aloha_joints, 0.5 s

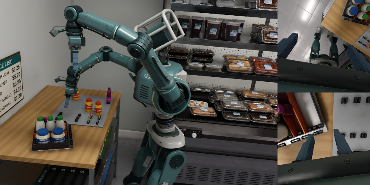R joints 103 57 -112 104 -95 70 -125, 495 -292 153, 20 -2 -98, -14 -99 -1, 43. L joints 145 11 -127 55 -35 106 -146, 481 124 520, 0 0 -100, 0 -100 0, 110. Torso joints 473. Base. Camera 573 1338 850, -29 -89 -35, -96 28 7
[2.525, 0.190, -2.223, 0.962, -0.611, 1.844, -2.555, 1.00, 1.792, 0.999, -1.954, 1.809, -1.667, 1.228, -2.173, 0.39, 0.473, 0.000, 0.000, 0.000]

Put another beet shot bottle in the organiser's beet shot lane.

[2.525, 0.190, -2.223, 0.962, -0.612, 1.844, -2.555, 1.00, 1.842, 1.403, -1.976, 2.078, -1.782, 1.335, -2.047, 0.39, 0.473, 0.000, 0.000, 0.000]
